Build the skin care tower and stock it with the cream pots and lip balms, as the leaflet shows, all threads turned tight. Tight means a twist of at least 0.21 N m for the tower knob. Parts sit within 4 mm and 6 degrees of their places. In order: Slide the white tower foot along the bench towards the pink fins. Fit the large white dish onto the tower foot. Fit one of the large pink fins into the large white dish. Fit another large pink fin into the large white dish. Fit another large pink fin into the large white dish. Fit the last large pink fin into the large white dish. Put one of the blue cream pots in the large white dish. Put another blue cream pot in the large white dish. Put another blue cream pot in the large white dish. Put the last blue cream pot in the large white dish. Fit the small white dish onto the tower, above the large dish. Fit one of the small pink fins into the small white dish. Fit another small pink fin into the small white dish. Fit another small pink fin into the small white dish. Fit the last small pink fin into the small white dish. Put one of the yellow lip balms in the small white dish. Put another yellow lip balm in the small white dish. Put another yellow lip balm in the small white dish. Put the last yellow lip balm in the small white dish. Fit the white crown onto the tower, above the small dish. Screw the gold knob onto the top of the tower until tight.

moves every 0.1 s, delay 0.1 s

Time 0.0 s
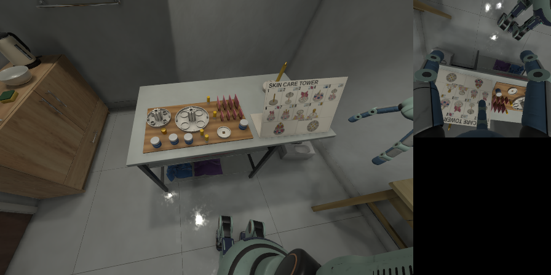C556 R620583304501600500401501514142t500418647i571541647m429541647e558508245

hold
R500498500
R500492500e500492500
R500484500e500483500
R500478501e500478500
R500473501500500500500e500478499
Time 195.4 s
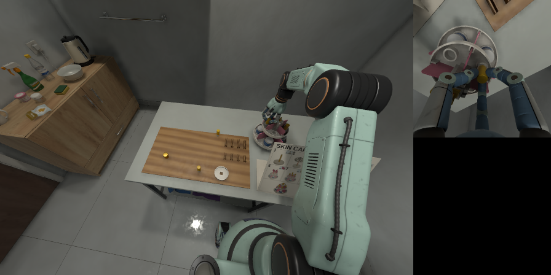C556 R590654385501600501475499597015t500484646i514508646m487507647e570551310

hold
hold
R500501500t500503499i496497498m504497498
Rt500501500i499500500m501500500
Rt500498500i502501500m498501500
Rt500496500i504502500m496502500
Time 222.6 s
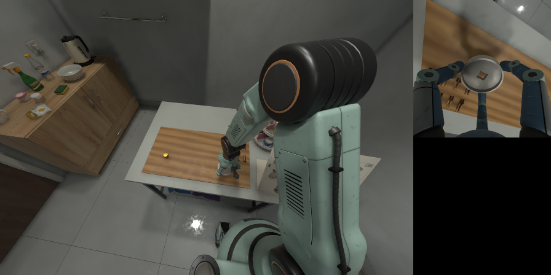C556 R524674321500600500402500519073t500455646i539522647m461523646e533531295

R535457526500491500500
R538460529500491500500
R540464533500492499500
R540467535500492499500
R541470537500491499500
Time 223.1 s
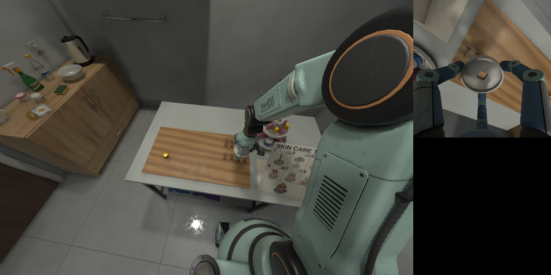C556 R545652336499600500400499503073t500456646i539522647m461523646e548521284

R541473538500491499500i486493497m515493497
R543475539500491499500
R544478538500491499500
R546482537500491499500
R547486537501491499500
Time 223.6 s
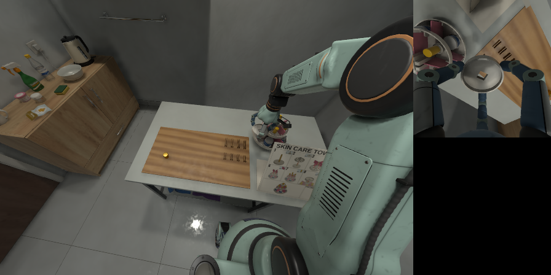C556 R568638357500600499401500486073t500456646i539522647m461523646e557524287

R550491536501490500500
R550497533501490500500
R548503531501492499500
R541508526501494499500
R529510518
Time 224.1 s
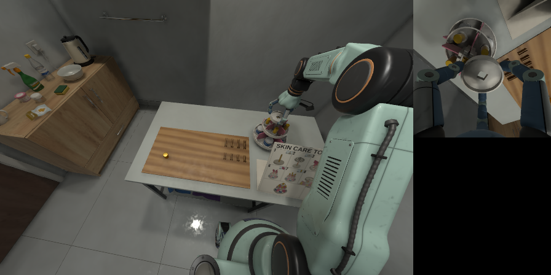C556 R594636375500600500405500469073t500456646i539522647m461523646e569536299

R517509511501499499500
R507505505
R502502502
hold
hold
R499500500
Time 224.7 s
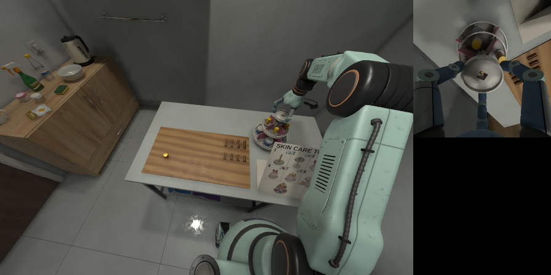C556 R601639380501600500405501467073t500456646i539522647m461523646e574543304

hold
hold
hold
R500501500499500500500
R500502500499501501500
R500505500
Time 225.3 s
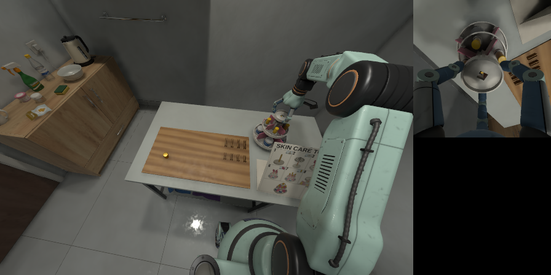C556 R601639380501600500405501468073t500456646i539522647m461523646e574544304

R501507500i485494497
R500508500
R500508500
R500507500
R500507500
